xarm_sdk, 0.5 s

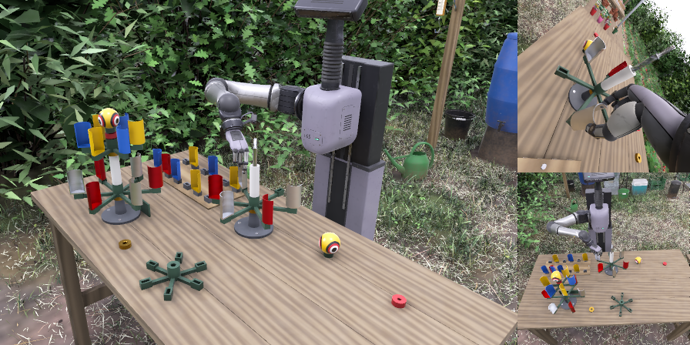R 422 -29 156, -1 0 -100, 40 92 -1, 24, tips 13 14 104, 13 63 105, 5 37 53, -8 36 47. Base. Camera 1212 907 686, -62 -67 -41, -74 67 2
arm.set_servo_cartesian([421.8, -29.0, 155.9, -179.6, -0.3, 156.5])
arm.set_gripper_position(249)
arm.move_thumb(13.3, 14.1, 104.4)
arm.move_index(13.2, 63.3, 105.4)
arm.move_middle(5.4, 37.3, 52.9)
arm.move_ring(-8.4, 36.1, 47.1)
base.move(0.0, 0.0, 0.0)

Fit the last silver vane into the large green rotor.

arm.set_servo_cartesian([503.8, -28.6, 155.4, -179.7, 0.0, 198.3])
arm.set_gripper_position(91)
arm.move_thumb(14.4, 27.6, 101.9)
arm.move_index(14.3, 50.3, 102.9)
arm.move_middle(5.5, 37.4, 52.9)
arm.move_ring(-8.4, 36.2, 47.1)
